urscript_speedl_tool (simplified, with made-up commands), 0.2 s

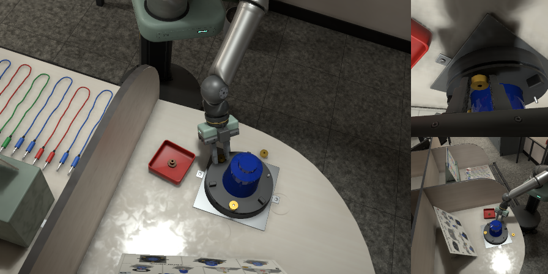R 180 1107 607, 20 86 -46, 92 0 40, 28. Base. Camera 1169, 10 85 52, 99 -12 0

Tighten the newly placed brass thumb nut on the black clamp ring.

speedl(in_tool([0.013, -0.003, 0.002, -0.32, 0.00, -0.57]), a=5)
rq_move(190)
set_base([0.000, 0.000, 0.00])
